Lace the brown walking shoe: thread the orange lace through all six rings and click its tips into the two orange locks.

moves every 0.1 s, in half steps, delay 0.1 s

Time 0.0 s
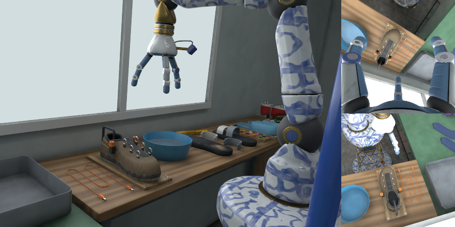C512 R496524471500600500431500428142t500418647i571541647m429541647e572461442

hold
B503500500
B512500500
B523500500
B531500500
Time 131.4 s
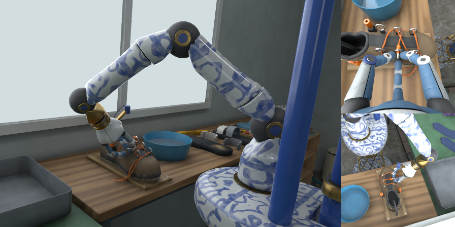C512 R472582484545572553533542416012t500485646i512507646m488507646e509490449

Rt500502499i496498499m503498499
Rt500504498i494496497m505497498
Rt500507497i490494495m509494495
hold
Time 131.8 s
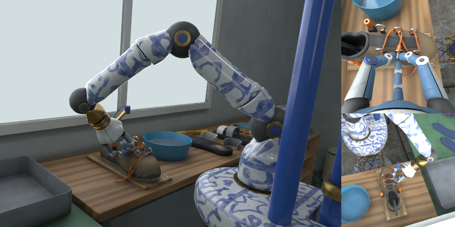C512 R472582484545572553533542416004t500488645i508505645m493504644e509490449

hold
Ri495496497m504498498
Rt500503499i496497498m502499499
R498500498
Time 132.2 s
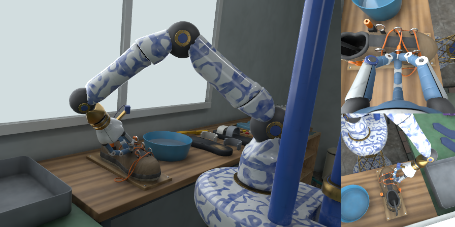C512 R472582484545572553533542416002t500489645i507505645m494503643e509490449

R489498487
R478496471t500504498i495496497m503499499
R471494454496496500500
R472492442492490501500
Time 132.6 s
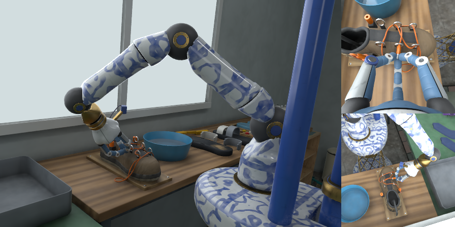C512 R468582480545572553533542416002t500488645i508505645m494503644e508492448

R476490436490486501500
R479490431490486501500e502498470
R481494435492488501500
R484496439492488501500
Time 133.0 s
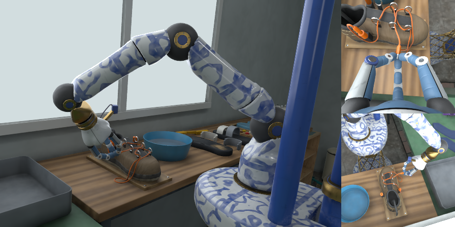C512 R463580466539576552541537416002t500488645i508505645m494503644e508492443

R486498443492488503500
R488498443492488503500
R488498443492488501500
R486498443492486501500
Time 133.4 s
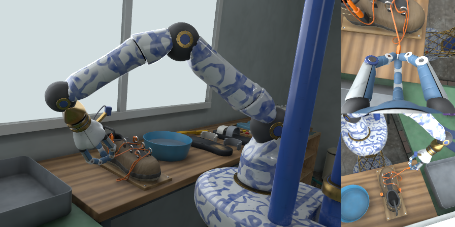C512 R460580453534579551548533419002t500488645i508505645m494503644e508492438

R486500443492486501500
R488500445492488503500
R491506451492490503500
R494518464492490503500
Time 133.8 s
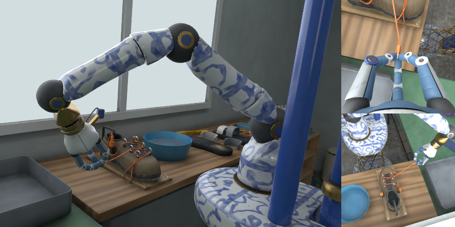C512 R456580441528582550555529422002t500488645i508505645m494503644e508493434

R501544492492494503500
R509566517490498505500
R512578527490500505500
R512576523t500505498i495495497m504498498
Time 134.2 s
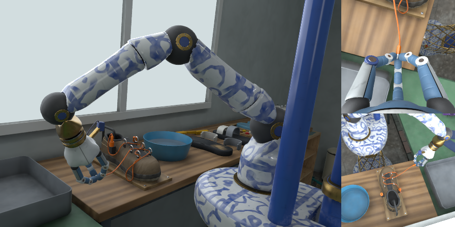C512 R457591441524585546558525422002t500488645i508505645m494503644e507495435

R507558514496500502500t500506497i494494496m505497497
R502536504t500505498i495495497m504498498
R502518500t500501499i498499499m501500499
Rt500499500i500501500m499501500
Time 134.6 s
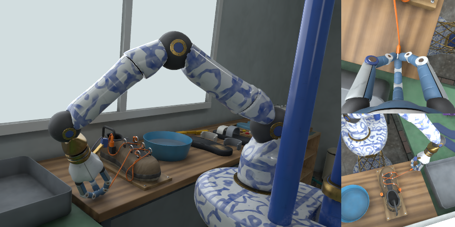C512 R458602443523587544557524422001t500489645i508505645m495503644e504498437

Rt500498500i501501500m498501500
Rt500498500i502501500m498501500
Rt500497500i502501500m497501501
Rt500497500i503502500m496502501
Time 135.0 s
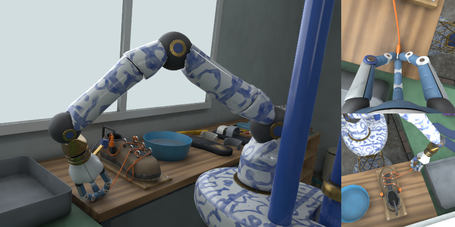C512 R458602443523587544557524422006t500486645i509506646m493504644e504498437

Ri505502500m494503501
Rt500498501i505502501m494504502
Rt500498501m495503502
hold
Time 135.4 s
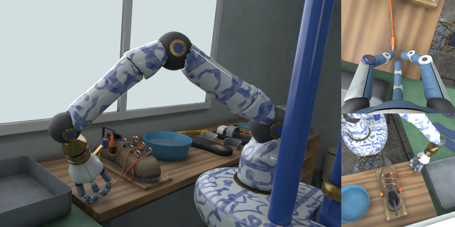C512 R458602443523587544557524422016t500483646i514508646m487507645e504498437

Rm497502501
Rm496503501
hold
Rm496503502
R500500500500502502500m496503502
R500494500501512508500m495503502
R500488502503522514500
R500488506503526514500
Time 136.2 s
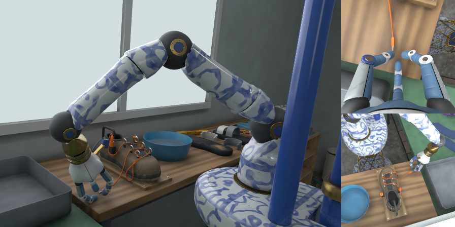C512 R458602443522587543554526420019t500482647i515509646m485509646e505497437

R503492510501526514500m501499500
R503496518501538520500
R506498528502554528500
R509498537500568534500
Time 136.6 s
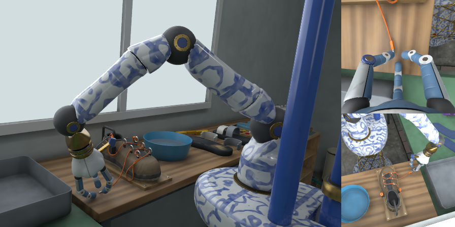C512 R458600445521589540531533411021t500482647i515509646m483510647e507494438

R511498541500574536500
R509500537500568532500
R506500530500556524500
R505504520499538514500
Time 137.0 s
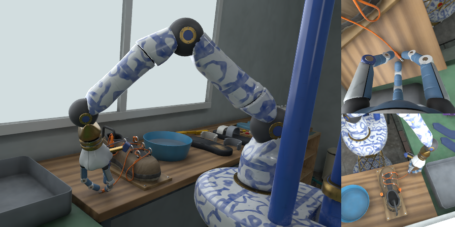C512 R460600453516594531476534409020t500482647i515509646m484509647e511488441

R503508510499520508500
R502514504
R500516502500502500500
R500510500
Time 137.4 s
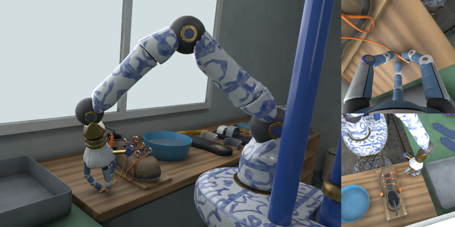C512 R461602455514595528456531415020t500482647i515509646m484509647e512488442

R502506500i501501500
hold
Ri501502501
Ri501503501m499502501
R502504502
R504502502i502503501m499503501
R504504502i502503502m499503502
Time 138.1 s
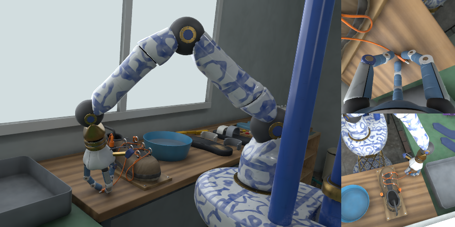C512 R461603455514595527456531416019t500482647i515508646m485508646e511488442

R504506502500498500500
R504508502t500503500i500500501m501500501
Rt500505500i497498501m504498501
R502508502t500505500
